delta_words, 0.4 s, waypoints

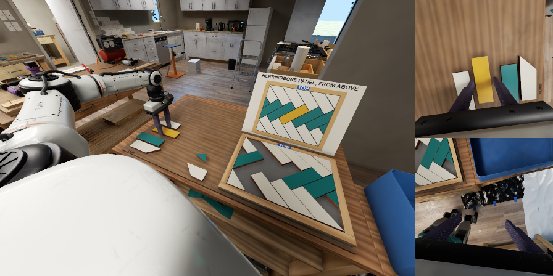R 402 241 -102, 0 100 0, 70 0 -72, 128. L -221 452 577, 0 100 0, -43 0 -90, 56. Base. Head 46 42. Camera 493, 0 67 74, 100 0 0

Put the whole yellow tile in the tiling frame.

R right 0 L down 10 B500500500
